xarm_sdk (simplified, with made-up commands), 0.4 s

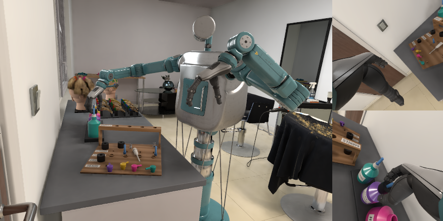R 569 -361 152, -1 -1 -100, 95 32 -1, 45, tips 15 17 124, 24 77 126, 7 76 125. L 438 381 339, 0 0 -100, -97 26 0, 96, tips 15 12 123, 21 -106 124, 4 -106 125. Base. Camera 976 883 476, -58 -78 -24, -81 59 6
right.set_servo_cartesian([568.9, -361.3, 151.8, -179.3, 0.2, 108.4])
right.set_gripper_position(396)
right.move_thumb(14.7, 16.9, 124.5)
right.move_index(24.3, 76.8, 125.8)
right.move_middle(6.7, 76.4, 125.3)
left.set_servo_cartesian([438.0, 380.6, 338.5, 180.0, 0.0, -105.0])
left.set_gripper_position(850)
left.move_thumb(15.2, 12.0, 123.1)
left.move_index(21.2, -105.6, 124.2)
left.move_middle(4.1, -106.2, 125.3)
base.move(0.0, 0.0, 0.0)

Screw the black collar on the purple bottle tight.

right.set_servo_cartesian([570.3, -361.1, 153.2, -180.0, 0.0, 139.7])
right.set_gripper_position(299)
right.move_thumb(14.7, 22.9, 124.4)
right.move_index(24.3, 70.6, 125.8)
right.move_middle(6.7, 71.4, 125.3)
left.set_servo_cartesian([438.1, 380.6, 338.7, 179.9, 0.0, -105.0])
